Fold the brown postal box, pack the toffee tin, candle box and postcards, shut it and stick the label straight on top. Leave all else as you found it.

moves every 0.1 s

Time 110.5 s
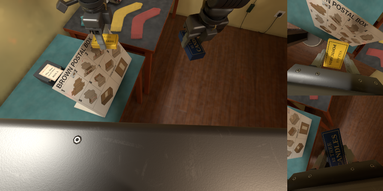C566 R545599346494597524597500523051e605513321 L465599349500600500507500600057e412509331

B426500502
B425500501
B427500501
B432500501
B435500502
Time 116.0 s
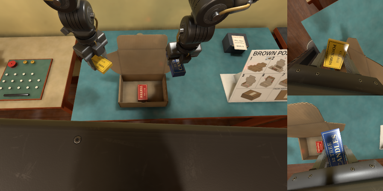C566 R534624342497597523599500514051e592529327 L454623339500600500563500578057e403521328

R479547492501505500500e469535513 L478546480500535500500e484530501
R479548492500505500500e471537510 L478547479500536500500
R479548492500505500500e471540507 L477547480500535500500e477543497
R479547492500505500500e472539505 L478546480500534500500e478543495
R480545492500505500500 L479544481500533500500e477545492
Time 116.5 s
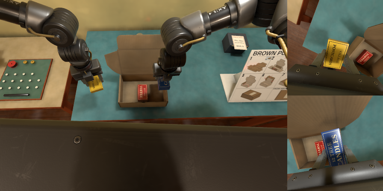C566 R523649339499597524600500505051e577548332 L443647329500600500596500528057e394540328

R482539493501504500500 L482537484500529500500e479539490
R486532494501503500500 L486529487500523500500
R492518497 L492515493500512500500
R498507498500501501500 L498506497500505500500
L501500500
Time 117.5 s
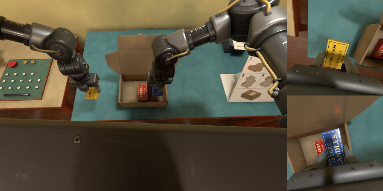C566 R518660337500597524600500501051e569560332 L438657325500600500600500501057e388552325

R500499501
hold
hold
hold
R500512500
R500525500
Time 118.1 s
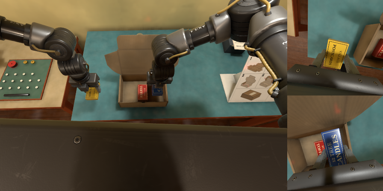C566 R518661337499597524600500501051e569561332 L438657325500600500600500501057e388552325

R500538501
R499540501
R500536501
R500528500
R500521500
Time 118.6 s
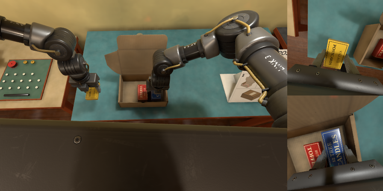C566 R518679338500597524600500501051e568575329 L438657325500600500600500501057e388552325

R500515500500499500507
R500508500
R500503500500500500500
hold
hold
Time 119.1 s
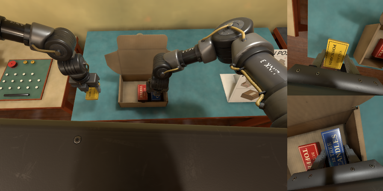C566 R518683338500597524600500502058e567578328 L438657325500600500600500501057e388552325

hold
L503499500
L514500502
R501498500 L527501504
R501490500 L541503505
R501481500e500484505 L550503506
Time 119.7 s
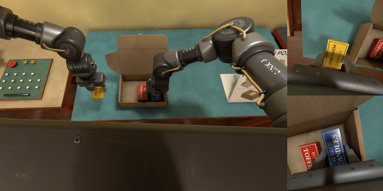C566 R518682338500597524600500502058e568577328 L447657327500600500600500501057e397554329

R500471500 L556503507
R501464500 L556503508
R501456501 L557504508e556507513
R503452503499502501500 L554508507e554508509
R506455506495510509500 L542519506e543515504
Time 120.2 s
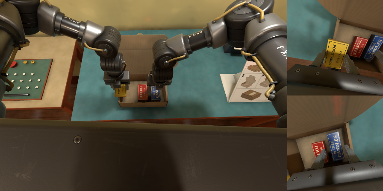C566 R518663338499597524600501501058e570563332 L474660331500600500600500501057e424558337

R509459508491520518503 L529532503
R512465510488525523500 L514541502
R513466512487526524504 L506542501
R513466513487526524500 L499537500
R512465513488526524500e559497476 L498529499
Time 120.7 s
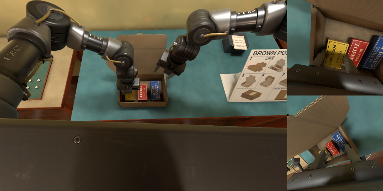C566 R524644343471595512586531459062e600556326 L482678331500600499600500501057e433572335

R512465512487525523500 L499520500
R513465513486525523503 L500515499500499500507
R514466513481523522500 L500508500
R514466513477520521500
R513466513475518520500
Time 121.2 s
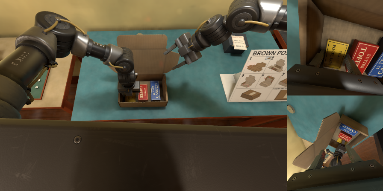C566 R530627350441580505546539420065e622556314 L482685332500600500600500502064e434577333

R512465513475519519503
R513466512475519519500
R513466512475518519500 L500498499
R512470511478516518500 L500490499
R509476509482513515500 L500479500
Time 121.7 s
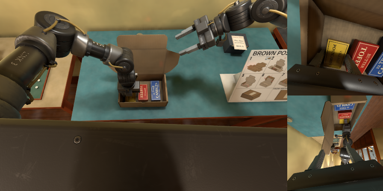C566 R537610356418557498509509401068e631560306 L482684331500600500600500502064e434576334

R505486505489508509500 L500468501
L499460501e494469508
R499499500 L496453502500497498500e487465507
L491449505498493497500e474463505
L483452509495482492500e454470499
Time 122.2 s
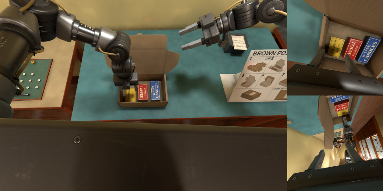C566 R539606358413550499502500400068e633561304 L481663332502600499600498506064e428561337

L477458512492472488503e437476492
L471461515491466485500
L469462517491465484500
L469461517488465485500
L471461516485466485500
